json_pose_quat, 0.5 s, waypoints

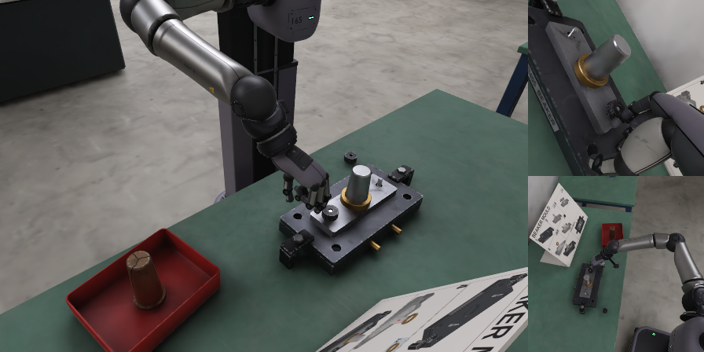R 558 -294 66, 0 0 -100, 89 45 0, 27, tips 12 10 104, 12 62 105, 5 36 62, -8 34 55. Base. Camera 923 -602 515, -66 40 -64, 52 86 1
{"arm": {"position": [0.558, -0.294, 0.066], "rotation": [0.002, 0.523, 0.852, 0.000], "gripper": 0.027, "thumb": [0.012, 0.010, 0.104], "index": [0.012, 0.062, 0.105], "middle": [0.005, 0.036, 0.062], "ring": [-0.008, 0.034, 0.055]}, "base": [0.000, 0.000, 0.000]}

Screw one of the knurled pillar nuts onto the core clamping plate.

{"arm": {"position": [0.565, -0.263, 0.067], "rotation": [0.001, 0.521, 0.853, -0.001], "gripper": 0.033, "index": [0.013, 0.075, 0.106], "middle": [0.005, 0.037, 0.062]}}
